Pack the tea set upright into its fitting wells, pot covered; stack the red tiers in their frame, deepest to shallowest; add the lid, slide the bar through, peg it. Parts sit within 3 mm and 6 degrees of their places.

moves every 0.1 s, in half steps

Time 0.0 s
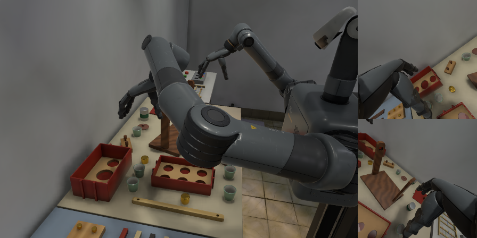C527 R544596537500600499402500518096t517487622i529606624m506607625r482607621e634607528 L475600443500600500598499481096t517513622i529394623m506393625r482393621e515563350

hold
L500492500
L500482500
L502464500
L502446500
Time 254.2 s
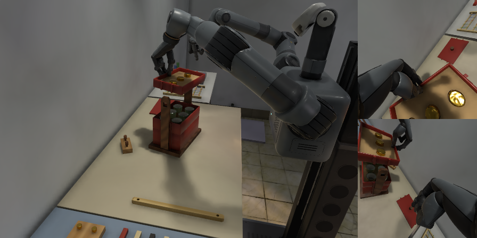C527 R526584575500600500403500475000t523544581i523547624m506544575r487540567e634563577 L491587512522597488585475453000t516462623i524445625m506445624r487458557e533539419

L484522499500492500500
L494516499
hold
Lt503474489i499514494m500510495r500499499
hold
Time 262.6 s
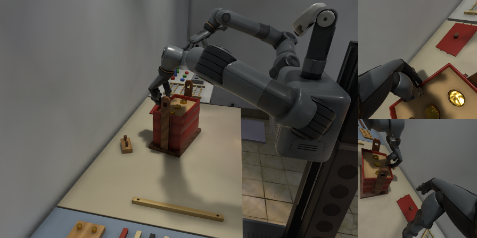C527 R526584574500600500403500475096t517487622i529605624m506607624r487540567e634563577 L490619512528595488585469457014t517468624i525438625m506438624r487458558e527551421

Lt500504500r500501505
Lr500501505
Lm500499500r500501505
Lr500501504
R496504500t500511502i500496501m500496500 L500496500
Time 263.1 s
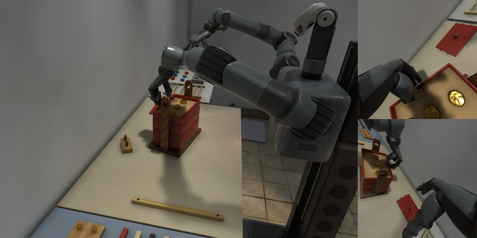C527 R526584574500600500403500475096t517487622i529605624m506607624r487540567e634563577 L490619512528595488585469457019t517471624i525435625m506435624r487459566e527551421

R486514505t500516502i499490501m500490500 L500480500
R473530510500498500500t500517501i499489500m500487500 L500460498r500500501
R455552518t500513500i499491499m500488500 L499432492
R442568523500498500500t500512500i499492499m500488500 L500412482500502502500e514464481
R434576524500496500500t500511500i499489500m500488500 L501408460e517456460
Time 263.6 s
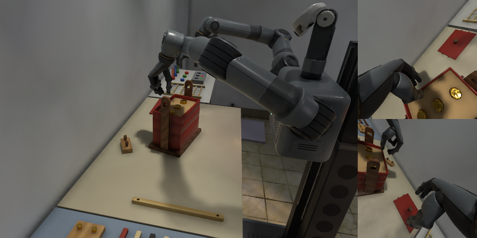C527 R515597579501600500404501473062t517510624i527589625m506589624r487540567e627560578 L490603509527596489585471456019t517471624i525435625m506435624r487460567e528546418

R432578524500496500500t500510500i499488500m500488500 L499414440502504504500e515460438
R430578526500496502500i499488500m500488500 L497424424503506506500
R432580526502496502500i500495500m500495500 L498436412503506506500
R434582526t500502500i500495500m500495500 L498446406503506506500
R438584523500498502500t500502500m500497500 L497456402502506504500e524488408
